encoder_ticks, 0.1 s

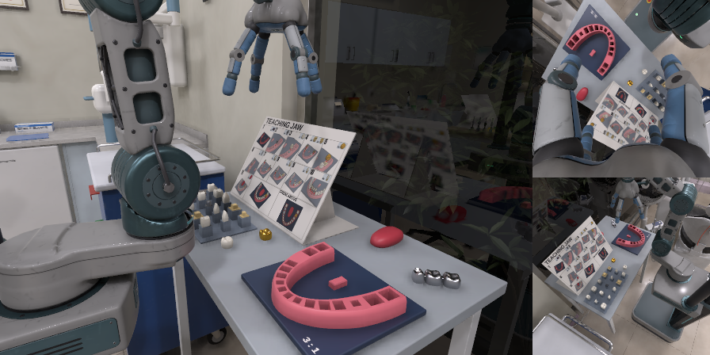R joints 11 -19 -12 82 0 110 -82, 457 -2 371, 0 0 -100, 0 100 0, 160, tips 0 -93 158, 93 0 158, 0 93 158, -93 0 158. Torso joints 591. Base. Camera 154 -539 383, 45 84 -30, 88 -47 0
2178,1834,1909,2982,2046,3301,1110,160,0,-93,158,93,0,158,0,93,158,-93,0,158,591,0,0,2048

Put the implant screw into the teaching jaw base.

2180,1834,1908,2983,2048,3301,1106,160,0,-93,158,93,0,158,0,93,158,-93,0,158,591,0,0,2062
